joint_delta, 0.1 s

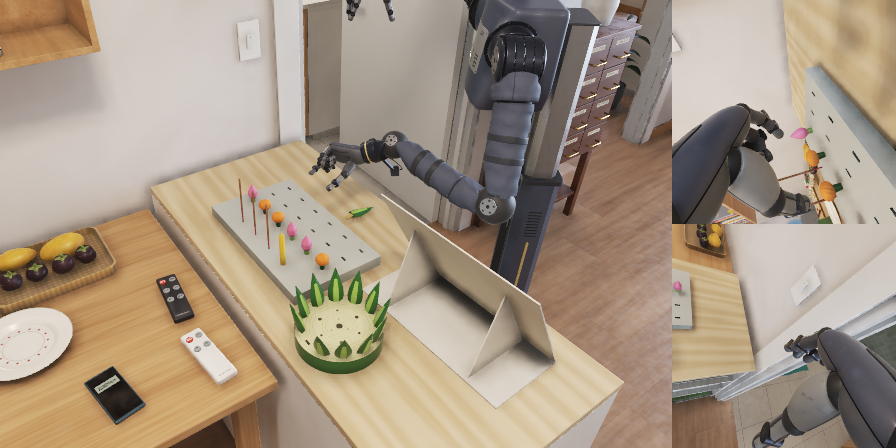R joints 145 56 -112 136 92 -78 78, 402 -181 455, 0 0 -100, 100 0 0, 96, tips 15 -12 123, 21 106 124, 4 106 125, -13 107 122, -28 104 102. L joints 0 25 -34 116 -25 -49 -20, 518 171 122, 70 52 -49, -60 80 -1, 51, tips 15 -1 124, 15 -90 124, 6 -44 74, -10 -40 66, -22 -39 60. Torso joints 821. Base. Camera 411 1485 959, 4 -80 -60, -100 -6 2

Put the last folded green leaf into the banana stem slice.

R500499500499500500500500 L557623461528723564443484t501488486i500513483m500500499r500500499l500500500 B500500500
